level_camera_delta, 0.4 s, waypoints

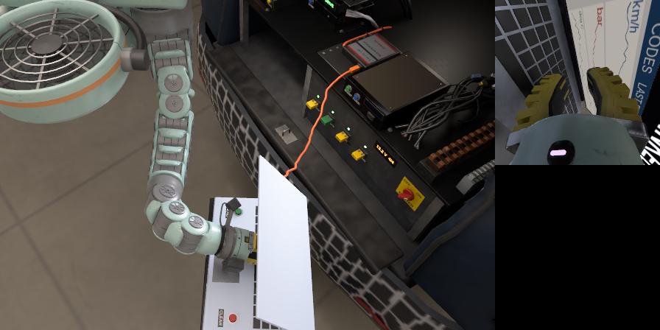R 53 798 328, 90 43 -3, 43 -90 -3, 26. Camera 866, 0 82 57, 100 0 0

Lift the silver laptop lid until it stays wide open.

R516510499500500500498
